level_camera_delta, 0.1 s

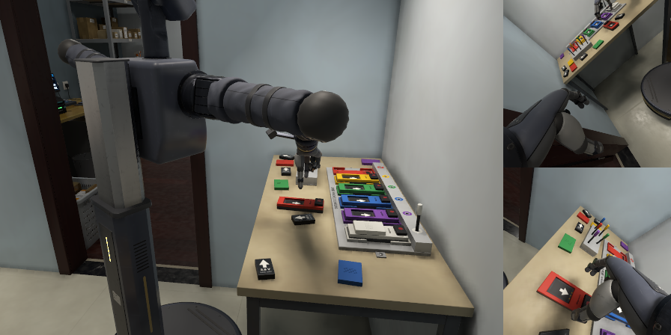R 159 422 1050, 0 100 0, 24 0 97, 79, tips 15 0 125, 24 94 126, 6 94 125, -10 40 67, -22 39 59. L -367 362 1542, 0 100 1, -97 0 22, 79, tips 15 0 125, 23 -94 126, 6 -94 126, -10 -40 66, -21 -39 60. Base. Camera 1346, 0 34 94, 100 1 0

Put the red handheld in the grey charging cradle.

R500538500500500500499t500500500i500499499m500500500r500500500l500500500 L500500500500500500501i500500500m500500500r500500500l500500499 B500500500
